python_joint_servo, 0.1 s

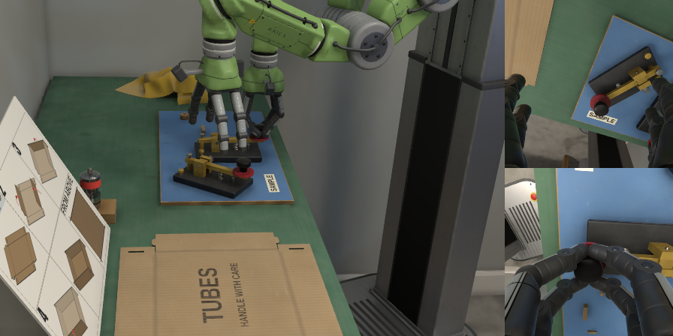R joints -27 -2 21 92 123 143 165, 420 -29 76, 0 0 -100, 97 -26 0, 0, tips 19 -7 146, 18 7 145, -18 7 145, -18 -8 145. L joints -5 37 2 75 117 151 -147, 608 148 166, 0 0 -100, 0 -100 0, 126, tips 18 74 147, 18 -74 147, -18 -74 147, -18 74 147. Torso joints 806. Base. Camera 1149 1320 705, -42 -80 -43, -89 45 5
right.servo_j([-0.467, -0.043, 0.360, 1.613, 2.150, 2.504, 2.879])
right.gripper.move(0.000)
right.move_thumb(0.019, -0.007, 0.146)
right.move_index(0.018, 0.007, 0.145)
right.move_middle(-0.018, 0.007, 0.145)
right.move_ring(-0.018, -0.008, 0.145)
left.servo_j([-0.094, 0.643, 0.032, 1.314, 2.048, 2.636, -2.571])
left.gripper.move(0.126)
left.move_thumb(0.018, 0.074, 0.147)
left.move_index(0.018, -0.074, 0.147)
left.move_middle(-0.018, -0.074, 0.147)
left.move_ring(-0.018, 0.074, 0.147)
torso.move(0.806)
base.move(0.000, 0.000, 0.000)

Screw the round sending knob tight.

right.servo_j([-0.464, -0.044, 0.364, 1.612, 2.148, 2.511, 2.872])
right.move_thumb(0.018, -0.004, 0.143)
right.move_index(0.018, 0.000, 0.142)
right.move_middle(-0.018, 0.000, 0.142)
right.move_ring(-0.018, -0.001, 0.142)
left.servo_j([-0.094, 0.642, 0.033, 1.315, 2.047, 2.637, -2.572])
